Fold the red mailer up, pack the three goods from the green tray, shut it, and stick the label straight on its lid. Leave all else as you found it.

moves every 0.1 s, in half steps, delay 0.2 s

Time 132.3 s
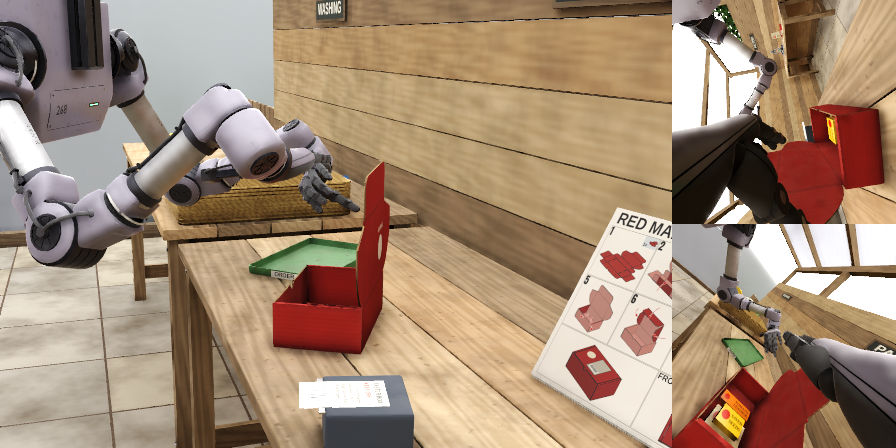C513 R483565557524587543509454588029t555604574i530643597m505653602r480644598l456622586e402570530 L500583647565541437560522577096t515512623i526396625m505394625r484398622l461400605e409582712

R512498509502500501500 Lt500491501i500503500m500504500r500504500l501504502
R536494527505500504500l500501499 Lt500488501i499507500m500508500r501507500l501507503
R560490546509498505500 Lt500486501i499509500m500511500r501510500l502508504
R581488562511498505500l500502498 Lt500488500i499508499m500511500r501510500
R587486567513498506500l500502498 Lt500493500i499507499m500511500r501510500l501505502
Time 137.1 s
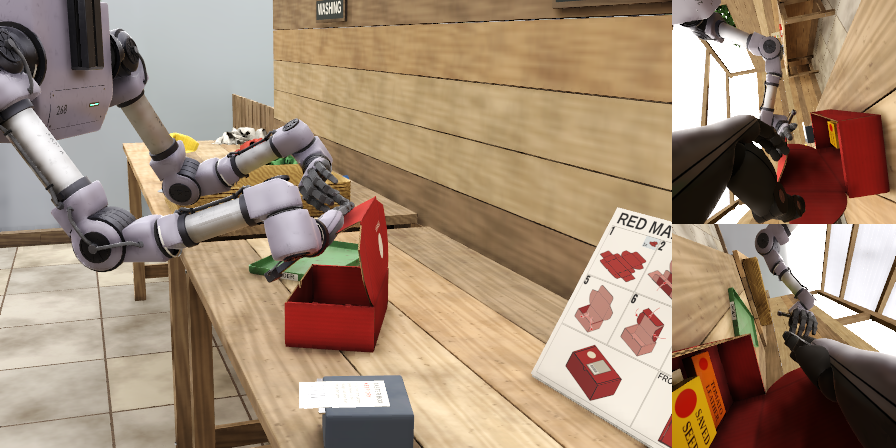C513 R506597597563563545480457588029t555604574i530643597m505653602r480644598l456623585e405581569 L500583648565541437560522577056t515489625i524418625m505418625r486417622l465418609e409582713

R478492498
R454482496502498499500
R432472483501500496500
R425466463500500494500
R439468434495502486500
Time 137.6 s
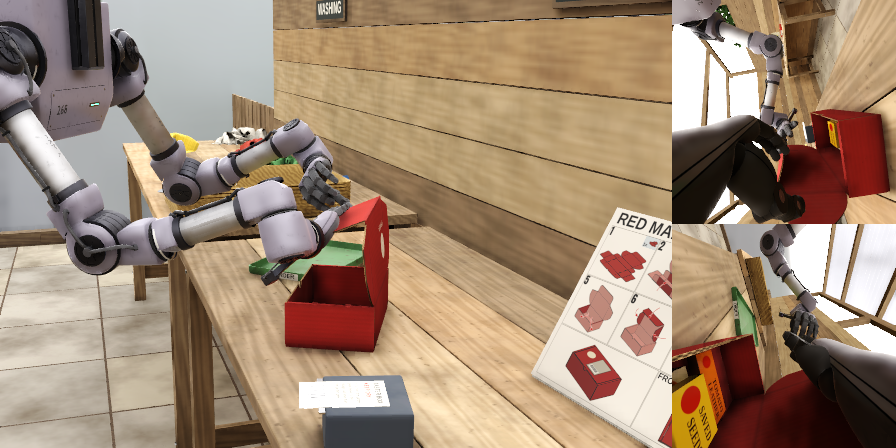C513 R502596596565561545478458588029t555604574i530643597m505654602r480644598l456623585e401583569 L500582648565541436560522577056t515489625i524418625m505418625r486417622l465418609e409582713

R457472407493502481500
R466476395491504479500
R469476392492504477500
R469478394492504477500
R471478395490504476500
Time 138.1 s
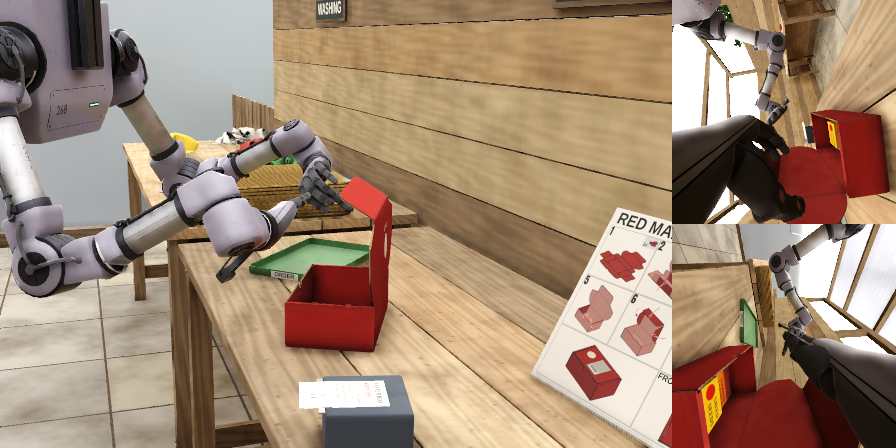C513 R488588576574554540475466591029t555604574i530643597m505654602r480644598l456623585e384588549 L500582648565541436560522576056t515489625i524418625m505418625r486417622l465418609e409582713

R476482413491502479500
R485488442495502486500
R492494469498502493500
hold
hold
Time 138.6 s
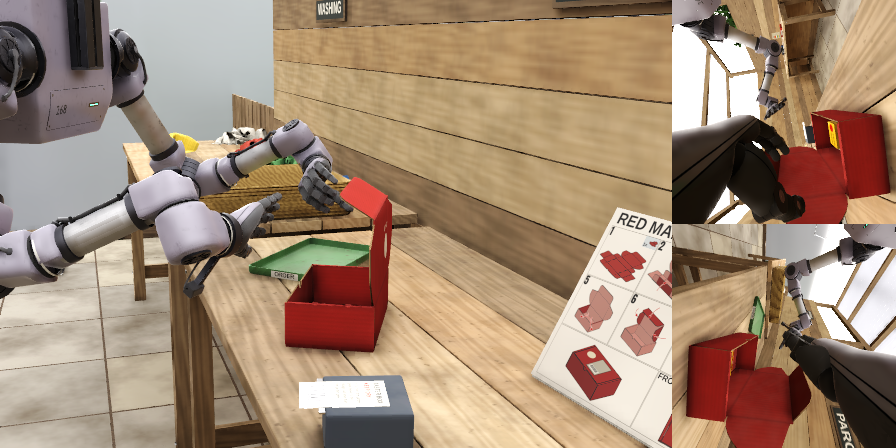C513 R482583552584542535473477594029t555604574i530643597m505654602r480644598l456623585e371579523 L500583648565541436560522576056t515489625i524418625m505418625r486417622l465418609e409582713

hold
hold
Rt511492505i499496506m500498503
Rt523467520i499489512m500487511r501495506l500499501
Rt514437539i497474522m500470520r501487512l501494507
Rt479415545i497472520m500465518r503470520l503487513
